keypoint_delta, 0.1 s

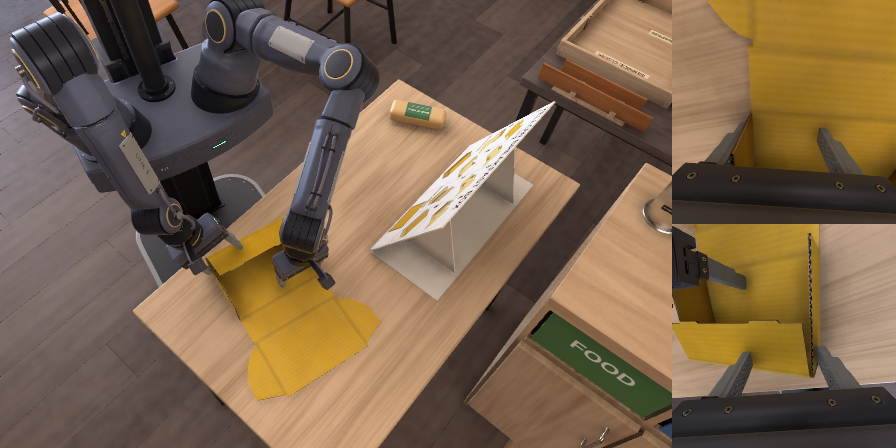R -246 1014 555, 34 93 14, -78 36 -52, 77. L -80 1070 545, -8 99 13, -84 0 -54, 81. Base. Camera 1086, 0 85 53, 100 0 0

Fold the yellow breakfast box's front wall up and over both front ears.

R521503492476518496476498502 L496512500502502507510495510 B500500500
